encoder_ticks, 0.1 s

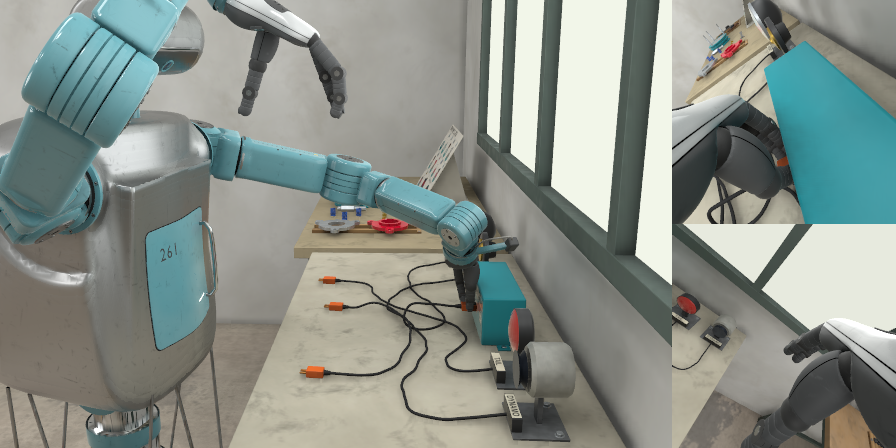R joints 129 38 -62 111 96 -115 74, 377 -158 478, 0 0 -100, 100 0 0, 96, tips 15 -12 123, 21 106 124, 4 106 125. L joints 81 26 -87 60 49 -105 142, 589 333 55, 14 7 -99, 26 -96 -3, 13, tips 12 -34 123, 21 -61 126, 7 -63 126. Torso joints 321. Base. Camera 616 -950 533, -22 95 -24, 97 22 -2
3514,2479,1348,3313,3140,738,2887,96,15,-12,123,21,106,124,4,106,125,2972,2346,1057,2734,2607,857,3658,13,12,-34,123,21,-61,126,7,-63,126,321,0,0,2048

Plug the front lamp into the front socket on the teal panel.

3511,2479,1346,3310,3136,740,2883,96,15,-12,123,21,106,124,4,106,125,2975,2314,1060,2672,2604,874,3646,0,24,-85,88,19,-22,102,5,-41,114,321,0,0,2048
